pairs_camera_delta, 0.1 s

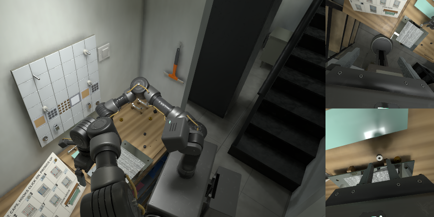R -332 224 1486, -3 75 66, 58 -52 62, 36. L -254 218 867, -12 71 70, 35 -63 69, 110. Base. Camera 1315, 12 -70 -70

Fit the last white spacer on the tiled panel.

R: position x=-1 y=+4 z=+4 rotation rx=+0.0 ry=+0.0 rz=+0.1 | L: position x=+0 y=+0 z=+0 | base forward=+0 left=+0 turn_left=+0.0
